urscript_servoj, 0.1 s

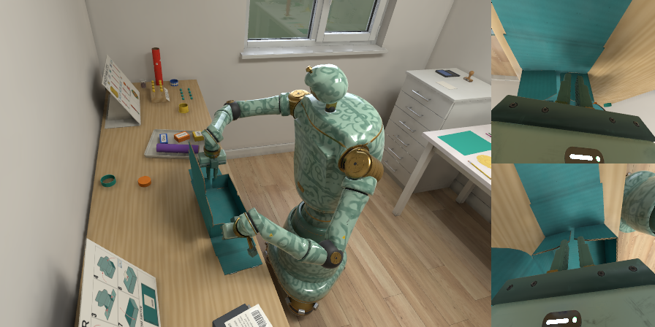R joints 87 28 -74 93 118 -122 14, 536 -124 80, 1 0 -100, -100 0 -1, 18. L joints 47 32 -23 100 102 -113 -20, 556 186 55, 20 -50 -84, 98 4 21, 10. Torso joints 241. Base. Camera 792 873 972, -30 -72 -62, -94 33 6
servoj([1.5187, 0.4916, -1.2997, 1.6287, 2.0650, -2.1258, 0.2513]) # right
rq_move(213) # right
servoj([0.8184, 0.5511, -0.3930, 1.7484, 1.7759, -1.9682, -0.3544]) # left
rq_move(232) # left
set_torso([0.241])
set_base([0.000, 0.000, 0.0000])

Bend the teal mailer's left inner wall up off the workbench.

servoj([1.5050, 0.4913, -1.2998, 1.6257, 2.0514, -2.1183, 0.2432]) # right
rq_move(209) # right
servoj([0.8557, 0.6436, -0.4355, 1.7952, 1.8201, -1.9938, -0.0688]) # left
rq_move(211) # left
set_base([0.000, 0.000, 0.0001])
